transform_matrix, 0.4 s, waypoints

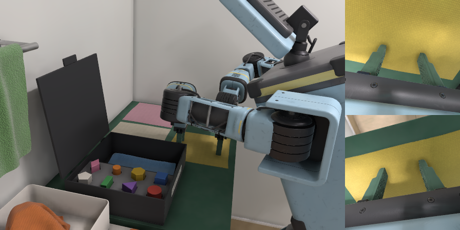R 355 -135 13, 1 0 -100, -31 95 0, 59. L 513 -86 13, 0 0 -100, -31 95 0, 59. Base. Camera -6 925 629, 45 -80 -40, -86 -51 6
right matrix: -0.951 -0.310 0.006 0.355 -0.310 0.951 0.003 -0.135 -0.007 0.001 -1.000 0.013; gripper: 0.059
left matrix: -0.950 -0.314 0.002 0.513 -0.314 0.950 0.003 -0.086 -0.003 0.002 -1.000 0.013; gripper: 0.059
base: 0.000 0.000 0.000

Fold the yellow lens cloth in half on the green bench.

right matrix: -0.951 -0.310 -0.003 0.356 -0.310 0.951 0.002 -0.135 0.002 0.003 -1.000 0.011; gripper: 0.049
left matrix: -0.950 -0.314 0.002 0.513 -0.314 0.950 0.003 -0.085 -0.003 0.002 -1.000 0.009; gripper: 0.049
